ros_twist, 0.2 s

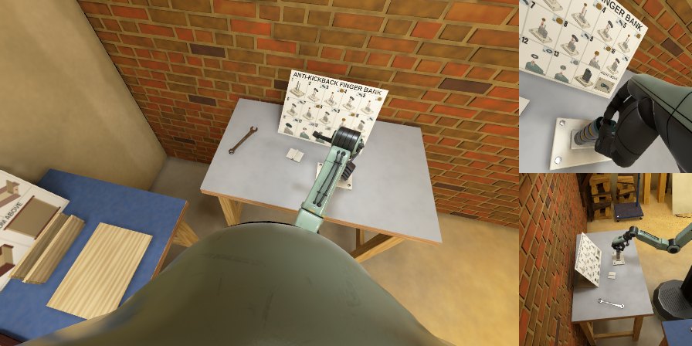R 644 -287 983, 1 1 -100, 77 -64 0, 3, tips 22 40 128, 24 70 131, 8 53 77, -13 51 68. Base. Camera 99 4 1709, 53 3 -85, 5 -100 0

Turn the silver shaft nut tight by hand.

twist: {linear: {x: -0.005, y: 0.006, z: 0.000}, angular: {x: 0.01, y: 0.01, z: -1.36}}
gripper: {position: 0.000}
thumb: {thumb_x: 0.000, thumb_y: 0.000, thumb_z: 0.000}
index: {index_x: 0.000, index_y: 0.000, index_z: 0.000}
middle: {middle_x: 0.000, middle_y: 0.000, middle_z: 0.000}
ring: {ring_x: 0.000, ring_y: 0.000, ring_z: 0.000}
cmd_vel: {linear: {x: 0.000, y: 0.000}, angular: {z: 0.00}}
